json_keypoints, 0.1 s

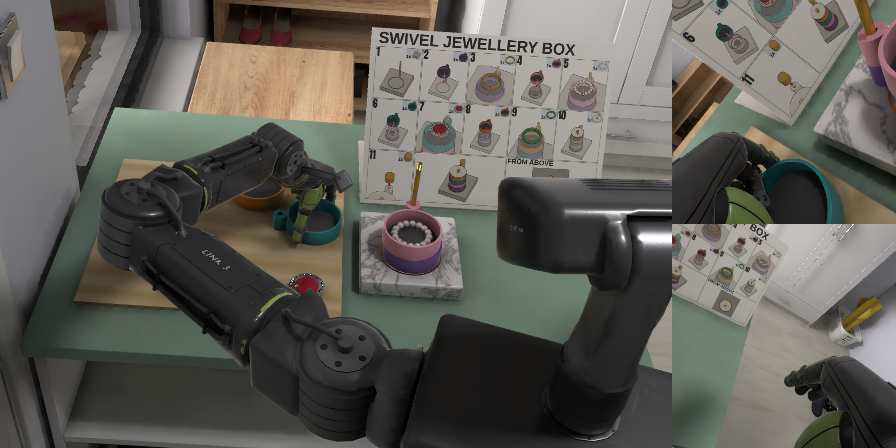R 381 -141 321, 0 0 -100, 100 0 0, 96, tips 15 -12 123, 21 106 124, 4 106 125, -13 107 122, -28 104 102. L 552 406 29, 1 -1 -100, -98 19 -1, 70, tips 15 12 123, 15 -104 124, 6 -43 74, -9 -40 65, -21 -39 59. Base. Camera -504 105 951, 74 19 -65, 30 -95 7
{"right": {"points": [381.6, -141.2, 441.2, 323.4, -141.4, 321.3, 439.4, -141.4, 321.1], "thumb": [15.0, -12.0, 123.1], "index": [21.1, 105.7, 124.2], "middle": [3.9, 106.3, 125.3], "ring": [-12.5, 106.7, 121.6], "little": [-28.2, 104.4, 102.2]}, "left": {"points": [551.3, 406.8, 149.0, 507.8, 414.6, 28.7, 596.3, 397.4, 29.4], "thumb": [14.7, 11.6, 123.1], "index": [14.8, -103.8, 124.3], "middle": [6.3, -43.4, 74.0], "ring": [-9.4, -39.7, 65.5], "little": [-20.8, -39.3, 59.1]}, "base": [0.0, 0.0, 0.000]}

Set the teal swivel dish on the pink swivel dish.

{"right": {"points": [381.6, -141.2, 441.1, 323.6, -141.3, 321.2, 439.6, -141.4, 321.1]}, "left": {"points": [551.3, 406.9, 149.1, 514.3, 413.5, 28.8, 589.8, 398.8, 29.4], "thumb": [14.7, 2.8, 124.1], "index": [14.8, -94.8, 125.5], "middle": [6.3, -43.4, 74.1], "little": [-20.6, -39.3, 59.2]}, "base": [0.1, 0.0, 0.000]}
